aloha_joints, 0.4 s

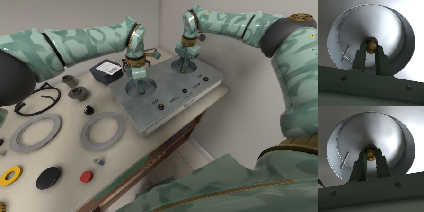R joints 112 45 -105 70 -112 103 60, 608 -349 64, 0 1 -100, -93 -37 0, 18. L joints 112 -10 -103 58 -105 101 -62, 538 -86 67, 0 2 -100, -99 11 1, 18. Torso joints 240. Base. Camera 177 -27 405, 55 -23 -80, -38 -93 0
[1.960, -0.177, -1.805, 1.004, -1.827, 1.760, -1.081, 0.16, 1.957, 0.786, -1.825, 1.228, -1.960, 1.793, 1.048, 0.16, 0.240, 0.000, 0.000, 0.000]

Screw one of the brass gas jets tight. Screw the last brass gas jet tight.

[1.962, -0.183, -1.815, 0.998, -1.809, 1.738, -1.956, 0.08, 1.924, 0.788, -1.768, 1.221, -2.013, 1.828, 1.670, 0.07, 0.240, 0.000, 0.000, 0.000]
